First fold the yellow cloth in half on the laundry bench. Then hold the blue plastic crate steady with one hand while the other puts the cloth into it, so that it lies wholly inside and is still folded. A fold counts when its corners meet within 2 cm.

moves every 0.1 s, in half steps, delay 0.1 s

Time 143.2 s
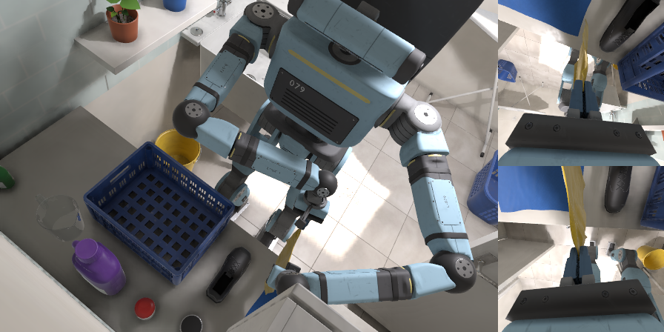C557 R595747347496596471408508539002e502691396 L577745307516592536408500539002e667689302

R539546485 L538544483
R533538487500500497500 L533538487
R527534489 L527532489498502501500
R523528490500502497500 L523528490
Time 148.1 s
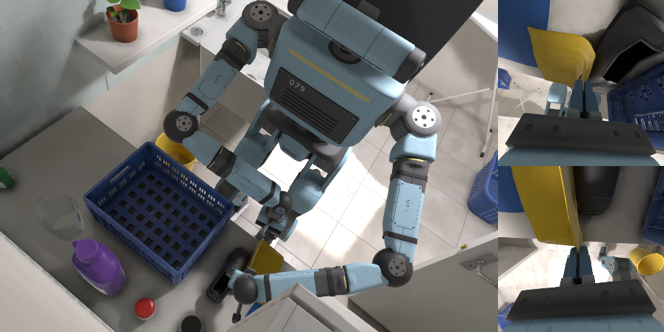C557 R575794356490597476408500540002e495712405 L558791315516592536409500540002e644714310

R500500500
hold
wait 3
R506504498500500503500 L505506496502500503500
R512510493501500504500 L511510491503500508500
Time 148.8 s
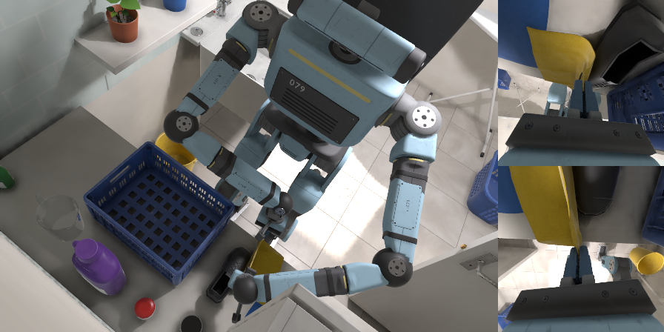C557 R575794356490597477408500540002e495713405 L558791315516592536409500540002e644714310

R521518488502500506500 L520518487504500512500
R529524485503500508500 L529524485507500515500
R534530481506500511500 L535530483509500518500
R537534479506502511500 L535534480509500521500
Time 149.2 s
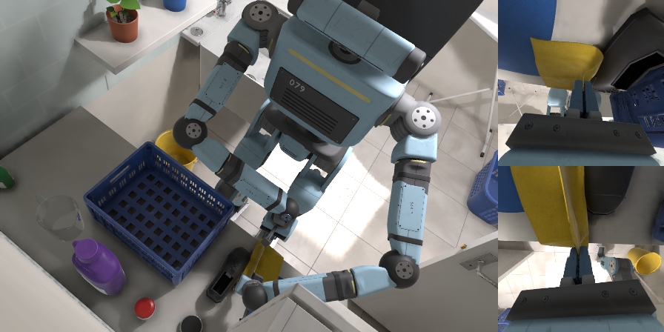C557 R581799353485597479408494540002e502715402 L563796312507592540409489540002e650716310

R537536479504502512500 L535538480510500523500
R535538480504500512500 L534540481511500524500
R532536483504500512500e562530492 L529536482510500523500
R528532483503500510500e552540502 L525532483509502521500
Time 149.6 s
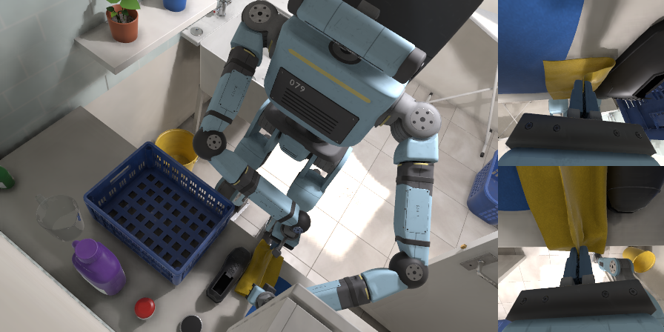C557 R589807349476595483410484540002e517720398 L570804308491588547413470539002e662722311

R522526486502502506500e541536506 L522526486508502517500
R517520489502502503500e532532508 L515522490505500513500
R512514493e519528511 L511514494
R506510498e509522508 L508508497
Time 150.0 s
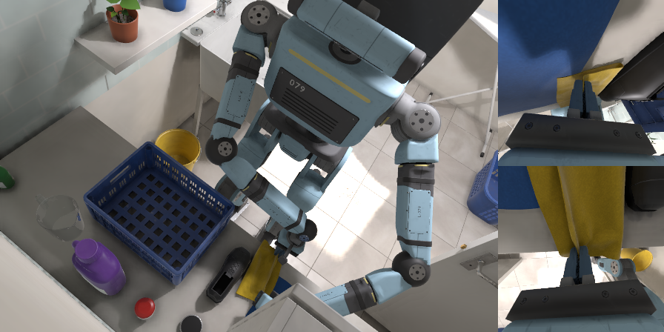C557 R593813346471595486411479540002e527728399 L575810305481584551417458538002e668727313

Re502510506
R500500500
L500500500
hold
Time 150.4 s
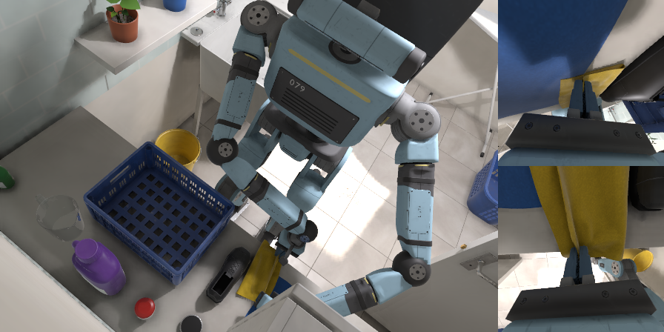C557 R594813346471595485411479540002e528731400 L575810305481584551417458538002e668728314

hold
R502498499 L502498499
R503496498500500500520 L504496499500500500520
R504496499 L504496499
L502498499
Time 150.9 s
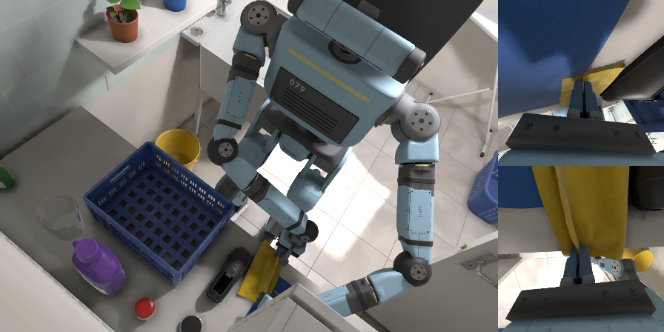C557 R595813346471595485411479540012e528731400 L576810305481584551417458538010e669727314

R502498499 L502498499
R502498499 L502496499
R503494498 L503494498
R508488497 L506490498
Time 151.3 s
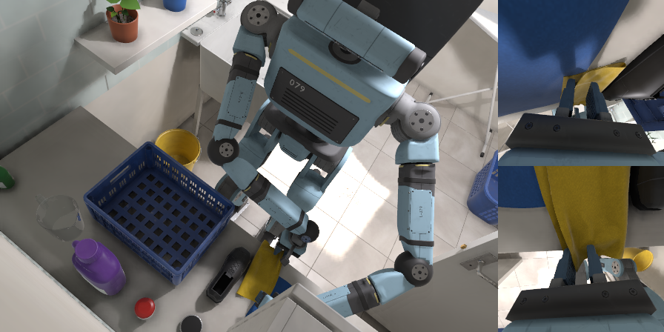C557 R595812345471595485411479540022e529731400 L576809304481584551417458538022e669727313

R512478496 L512478496
R513468495 L513468495
R511456494 L509456495e519472488
R506450498 L506450498
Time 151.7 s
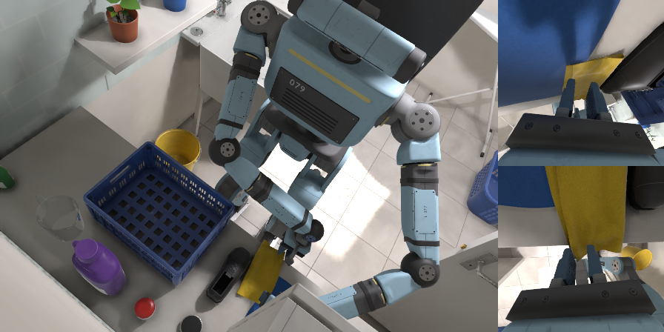C557 R597806344471595485411479540022e529729399 L579804304481584551417458538022e673724312

R500454500 L502454499
R496464501 L497464502
R498482501 L497480500
hold
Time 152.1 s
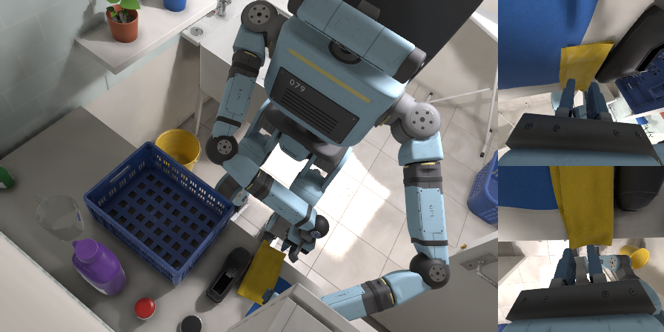C557 R598797344471595485411479540022e527724397 L579794304481584551417458538022e676719310

R499500498
hold
hold
hold
R492480506500500500538 L486496508504486502538
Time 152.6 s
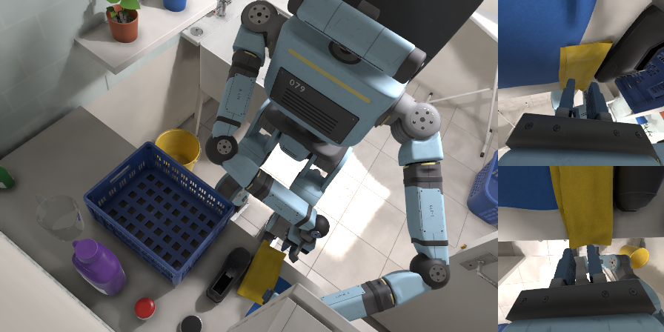C557 R597797344471595485411479540022e527724397 L579794303481584551417458538022e676719310

R484456512 L472494517507470505500
R478434520500502497500 L464490523509460505500
R473418527502504496500 L461486528515452506500
R465412527503504495500 L461482528519450508500
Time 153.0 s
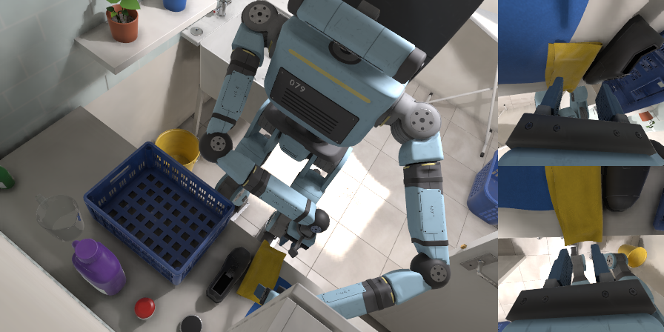C557 R594788347472595485411480541045e520720397 L574793306469581550413455519060e678721311

R460414526 L464480526521450507500
R447422526502502496500 L467480523524452504500e518508506
R435430528e426460522 L469480522527454505500e517504505
R423448528502504496500e421466532 L472480519527454505500
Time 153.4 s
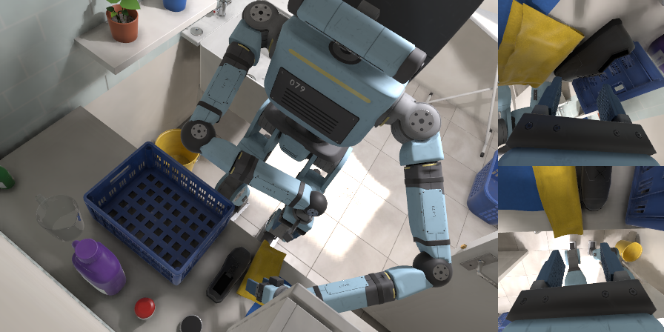C557 R585769353475596487411483542060e505712399 L565788312447571546416451477060e682723313

R413464525503504495500 L477480516527454505500
R406480523505504493500 L480480516531454504500
R402490521503506495500 L481478515534454504500
R400496522503506495500 L484480512532458505500
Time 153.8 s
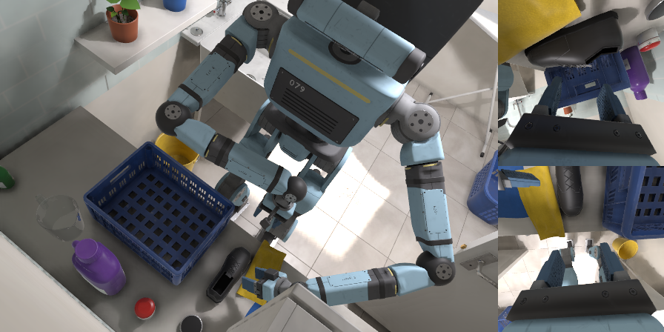C557 R566760358479597489412486544060e487706409 L560784316429560538432458439060e686724314

R402496521503504495500 L487482510531460504500
R404496520502502496500 L491484507532460503500
R402496518502502496500 L495484507535460503500
R401494519502504496500 L498484507537460504500
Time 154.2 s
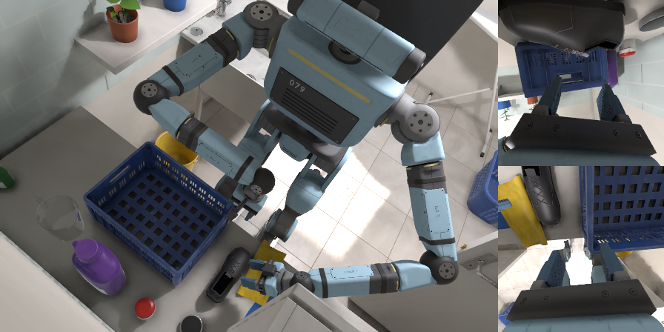C557 R544759363482598491412488547060e470704424 L557780318417550526458476413060e689724315

R401494519502504496500 L499486506537462504500
R402496521502504496500 L501488504537462504500
R402496521502504496500 L505490503538460503500
R402496521502502496500 L508490501538460503500
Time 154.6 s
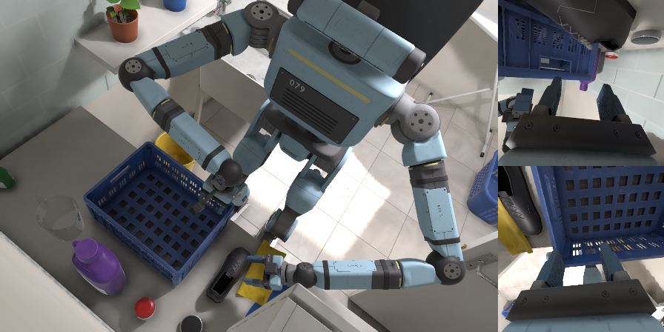C557 R522758367486599493413491549060e458701441 L556777320410541513487502401060e691720314

R402496521502502496500 L511492501538460503500e496468488
R404496520502504496500 L514498502538462503500e504492499
R404494520503504498500 L517500502539462505500e508498501
R404496520502502496500 L520500502538462506500
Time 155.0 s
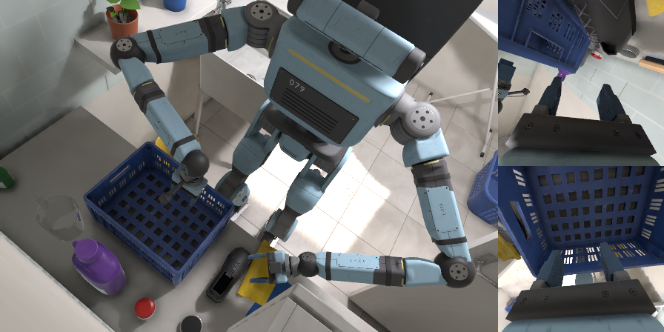C557 R499757371489599495414493551060e450698457 L559775320407537496517532407060e690712310

R402496518502502496500e483482556 L522502503535462506500
R401496519502504496500 L524504504535462506500
R402494521502504496500 L527506505535462506500
R402496521502504496500 L532510505536460507500
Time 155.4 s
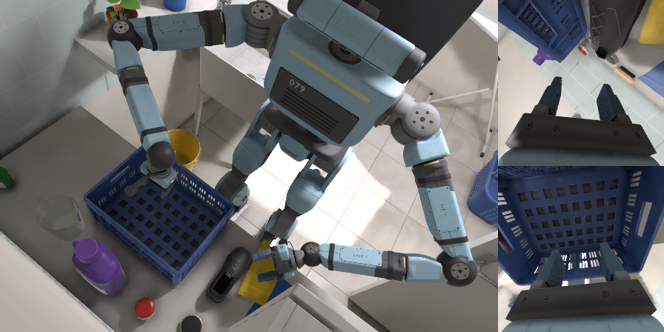C557 R477756376492600497415495553060e446695470 L564775321409536479540558429060e694714312

R402496518 L536512507536460507500
R404494520500502497500 L539512510533460507500
R404494520502504496500e495486527 L541512514532460508500
R404496520502504496500 L546516517532458508500
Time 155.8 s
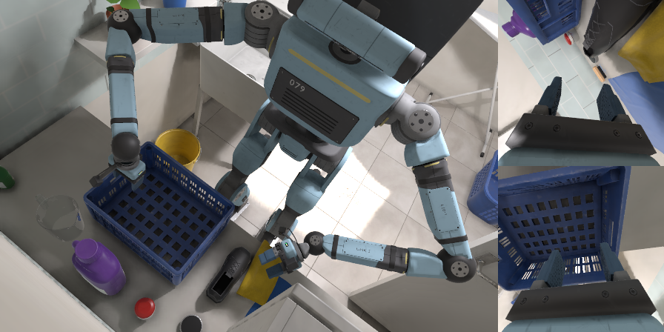C557 R455755380495600498416497555060e445694479 L572778322417540462553576462060e699719316

R411502519502504496500 L550518519532456508500e520524520
R434526513502504496500 L553520525529456511500e520526522
R461548508 L557522534527454512500e522534528
R482550504502500499500 L563524545524452514500e522542534
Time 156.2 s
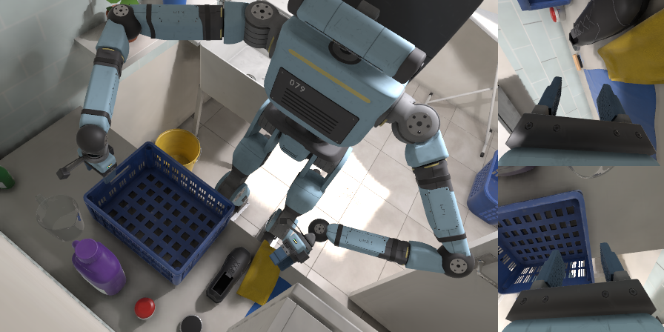C557 R436757384499600500418500557060e444693482 L583782327429545446554584500060e704725321

R496538501 L568526554520452515500e519548541
R502520499500502500500 L561536564510456520500e511562547
L548550571500464523500e499572554
R500500500 L525570564493476523500e485576555
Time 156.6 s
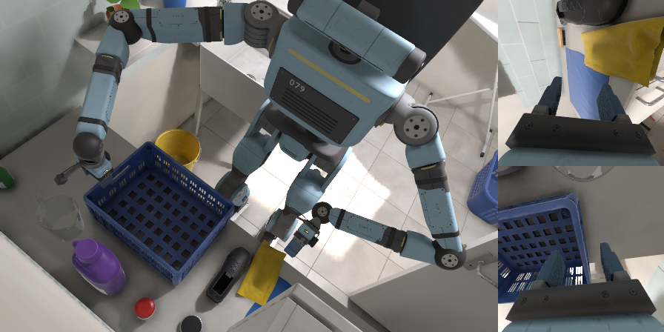C557 R434765384500600500418500558060e445696481 L597788339445546430536588530060e708736330

L504584553489486521500e472574552
L491586537487494515500e466564544
L485580527489500511500e466550534
L488564517491502507500e471536525
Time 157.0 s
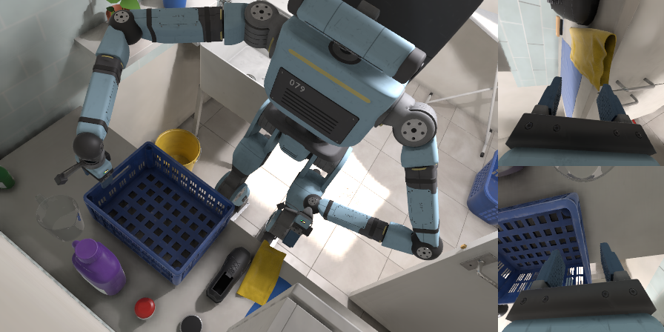C557 R434765384500600500418500558060e445696481 L600805351449532420518595527060e703752341

L490546510494502505500e478524517
L494524505
L498506501500500500500
hold
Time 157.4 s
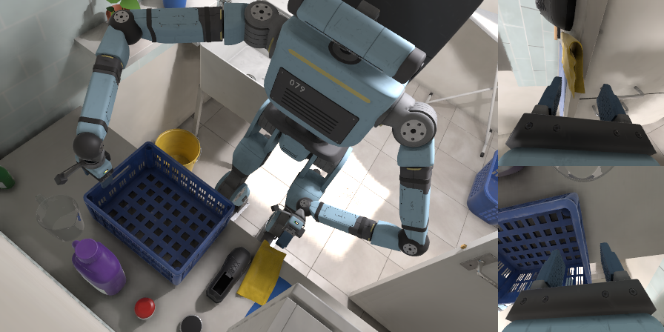C557 R434765384500600500418500558060e445696481 L597816354447525419514597521060e698758345

hold
R500512500 L492500493500504500500
R502524499 L483498485500508500500
R502538499 L479498476
R500548500 L479498470
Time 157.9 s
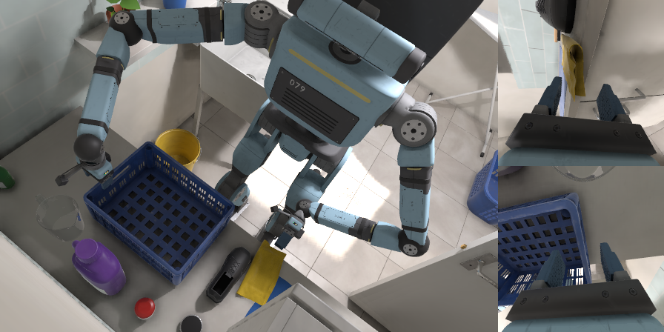C557 R434768384500600500418500558060e445697480 L595816352444525421514597521060e698757344

R500548500 L481498472
R500544500 L484498480500500500492
R500534500 L490500487
R501524502 L496500495500500500481
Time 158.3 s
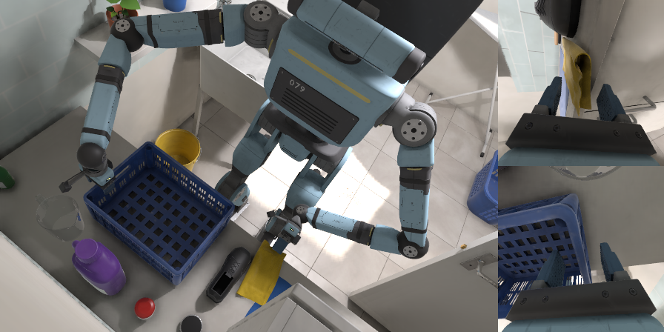C557 R434778384500600500419500558060e446702478 L591815346444525421515597521060e696756343

R500512500 L500498500
R500502500500500500460 L502494503500500500490
R500500500500500500460 L504494505
R500500500500500500460 L505494506500500500493
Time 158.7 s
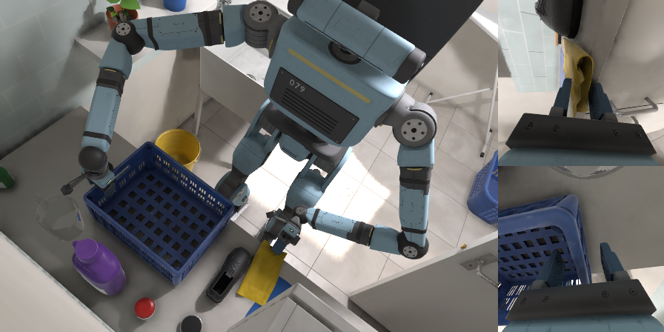C557 R434781384500600501418500558060e447703478 L591815346444525421515597521031e696756342

R500500500500500500460 L505494506
R500500500500500500476 L504494505
L500490500
L496488495e497492490
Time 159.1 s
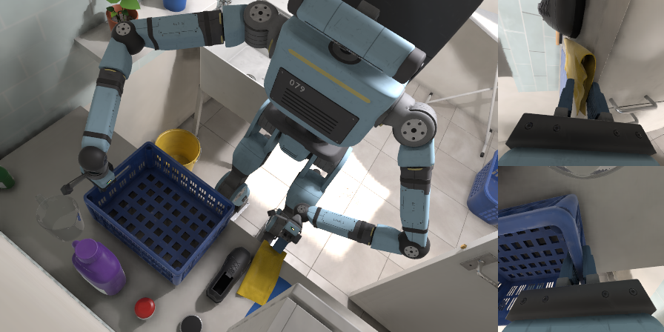C557 R434781384500600500419500558010e447703478 L592813347444526421515597521024e697756342

hold
hold
hold
hold
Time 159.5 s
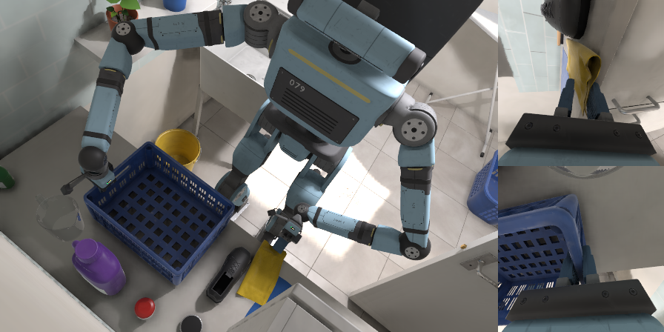C557 R434781384500600500419500558010e447703478 L591812347444526421515597521024e697755341

L499492498
L499486498
L499486496
L496490495
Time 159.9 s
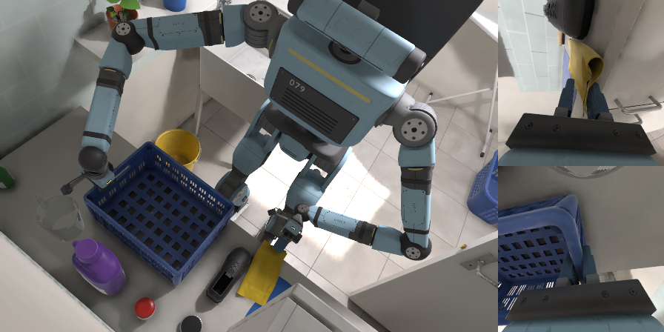C557 R434781384500600500419500558010e447703478 L591810346444526421515597521024e697754341

L495494494
L493498491
L494500489
L494500492
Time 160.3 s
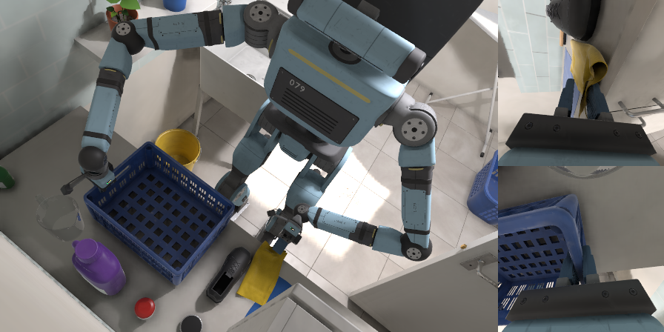C557 R434781384500600500419500558010e447703478 L590809344444525421515597521024e697754340

L496500495
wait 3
L500500500500500500476
hold
hold
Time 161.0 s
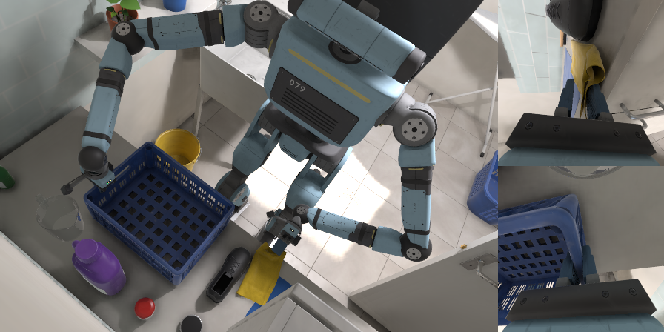C557 R434781384500600500419500558010e447703478 L589809344444525421515597521024e696754340

hold
hold
hold
L500496500
L501488502
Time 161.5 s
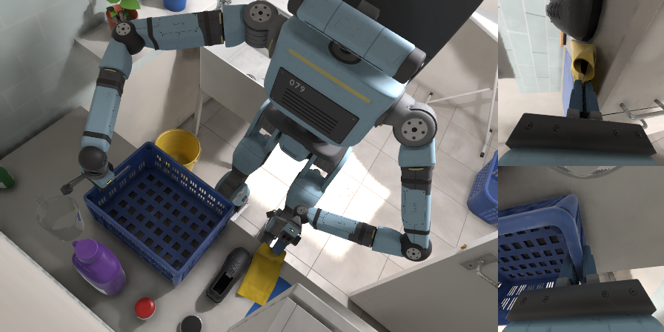C557 R434781384500600500419500558010e447703478 L589809344444525421515597521003e696754340

L502478503506498495500
L504466502516492488500
L504468502517490489500
L501484502509494495500
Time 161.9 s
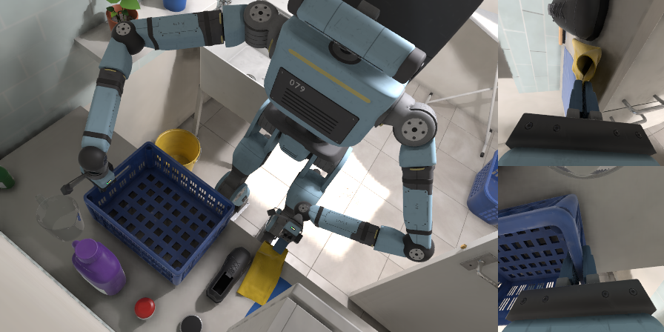C557 R434781384500600500419500558010e447703478 L590804344447533422518595527003e698752339

hold
hold
hold
L499492496506500495500
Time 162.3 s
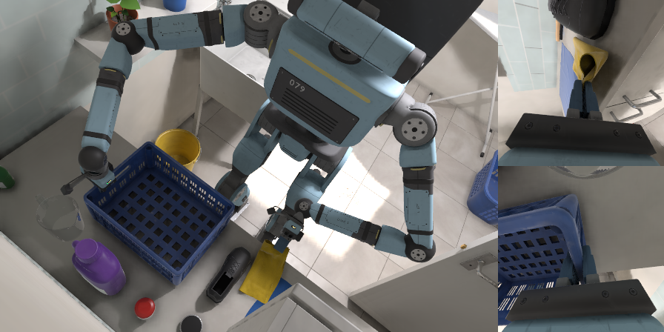C557 R434781384500600500419500558010e447703478 L590802344450537422519593531003e698752339

L498480494514498492500e499484483
L498468491521498488500
L495460491528498483500
L494452489530496484500
